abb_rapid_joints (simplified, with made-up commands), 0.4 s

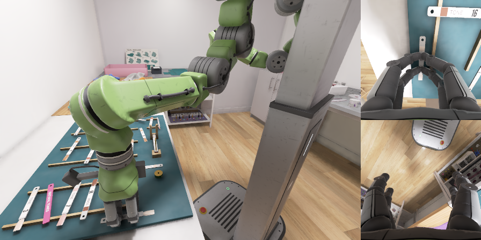R joints -26 -48 78 85 116 153 36, 332 -71 136, 0 0 -100, -28 96 0, 126, tips 18 -74 147, 18 74 147, -18 74 147, -18 -74 147. L joints 101 -18 64 49 141 117 -168, 6 595 25, 0 0 -100, 89 -46 0, 0, tips 18 6 147, 18 -6 146, -18 -7 147, -18 8 147. Torso joints 748. Base. Camera -244 660 370, 68 -59 -44, -65 -76 2
T_ROB_R: MoveAbsJ [-26.5,-48.3,77.9,84.9,116.1,152.6,36.2], v10, fine, tool0;
T_ROB_R: g_MoveTo 126.1;
T_ROB_R: Set_thumb [18.4,-73.8,146.7];
T_ROB_R: Set_index [18.4,73.7,146.7];
T_ROB_R: Set_middle [-18.4,73.7,146.7];
T_ROB_R: Set_ring [-18.4,-73.7,146.7];
T_ROB_L: MoveAbsJ [100.7,-17.7,64.5,48.5,141.1,116.8,-167.5], v10, fine, tool0;
T_ROB_L: g_MoveTo 0.0;
T_ROB_L: Set_thumb [18.3,6.1,146.9];
T_ROB_L: Set_index [18.4,-6.1,146.4];
T_ROB_L: Set_middle [-18.4,-6.6,146.7];
T_ROB_L: Set_ring [-18.4,8.1,146.8];
Set_torso [747.8];
Set_base [0.0,0.0,0.0];

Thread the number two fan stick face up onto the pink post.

T_ROB_R: MoveAbsJ [-26.4,-48.3,77.9,84.9,116.2,152.6,36.2], v10, fine, tool0;
T_ROB_L: MoveAbsJ [100.6,-19.5,67.6,49.2,139.2,120.1,-169.0], v40, fine, tool0;
T_ROB_L: Set_thumb [18.3,-6.8,139.9];
T_ROB_L: Set_index [18.4,10.7,137.0];
T_ROB_L: Set_middle [-18.4,11.5,136.8];
T_ROB_L: Set_ring [-18.4,-9.8,136.8];
